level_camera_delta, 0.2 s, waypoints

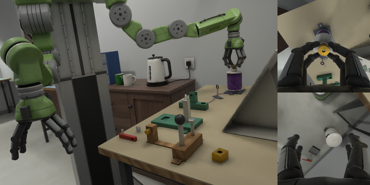R -288 242 520, 0 100 0, 100 0 -1, 126, tips 18 -74 147, 18 74 147, -18 74 147, -18 -74 147. L 512 170 1154, 0 100 1, 54 0 -84, 21, tips 18 19 147, 18 -18 146, -18 -19 146, -18 19 147. Base. Camera 322, -3 22 98, 99 12 0

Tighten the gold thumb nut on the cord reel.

R500500500500500500500 L500500501500500500500t500500500i500500500m500500500r500501500 B500500500
